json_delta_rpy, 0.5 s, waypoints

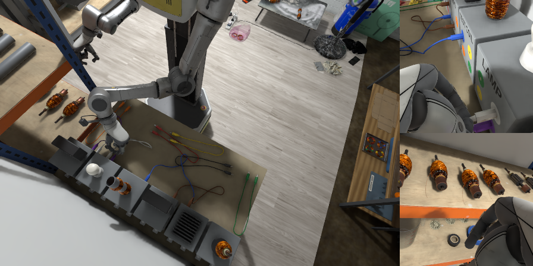R 326 -330 847, 12 17 -98, 82 -57 0, 13, tips 16 30 122, 18 72 124, 7 47 80, -11 44 71. L 654 88 868, 49 -18 -86, 5 -97 23, 0, tips 19 -47 120, 20 -57 123, 7 -47 69, -11 -45 61. Base. Camera 739 484 1720, -38 -13 -92, -49 87 8

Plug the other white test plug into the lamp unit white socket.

{"right": {"position": {"x": -0.4, "y": -0.1, "z": 0.0}, "rotation": {"roll": -0.1, "pitch": 0.0, "yaw": 0.0}, "thumb": {"thumb_x": 0.2, "thumb_y": -0.6, "thumb_z": 0.0}, "index": {"index_x": 0.0, "index_y": -0.2, "index_z": 0.0}, "middle": {"middle_x": 0.2, "middle_y": 0.2, "middle_z": -0.6}, "ring": {"ring_x": 0.0, "ring_y": 0.1, "ring_z": -0.8}}, "left": {"position": {"x": 13.5, "y": -0.2, "z": 2.8}, "rotation": {"roll": -0.1, "pitch": -0.2, "yaw": 0.0}, "thumb": {"thumb_x": 4.3, "thumb_y": -30.7, "thumb_z": -18.0}, "index": {"index_x": 6.7, "index_y": 29.5, "index_z": -23.6}, "middle": {"middle_x": 0.0, "middle_y": -0.8, "middle_z": -1.1}, "ring": {"ring_x": 0.0, "ring_y": -0.1, "ring_z": -0.4}}, "base": {"forward": -0.2, "left": 0.0, "turn_left": 0.0}}
